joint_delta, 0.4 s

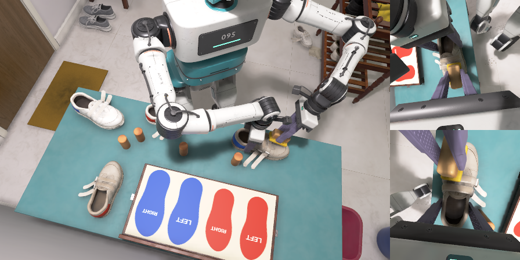R joints 88 8 -97 93 -92 82 -150, 404 29 39, 0 1 -100, 82 -57 0, 76. L joints 79 54 -81 111 94 -69 -73, 445 131 88, 8 -42 -91, -78 55 -32, 33. Torso joints 303. Base. Camera 659 -340 961, -37 18 -91, 37 93 3

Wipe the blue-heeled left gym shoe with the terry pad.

R502500500501500501503491 L473516505423514500401467
